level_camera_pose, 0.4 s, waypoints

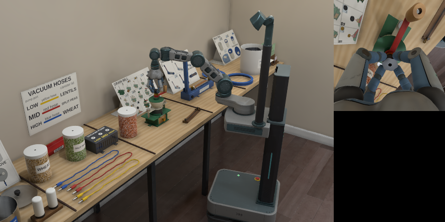R -90 1030 2387, 1 100 0, 59 0 -81, 30, tips 0 -22 157, 24 0 157, 0 27 157, -25 0 157. Base. Camera 1280, -1 45 89, 100 1 0
R477757847501600500559500419030t500500500i500500500m500500500r500500500 B500500500

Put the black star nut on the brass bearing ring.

R477758847500600500500500400014t500518491i471499483m499471484r528499484
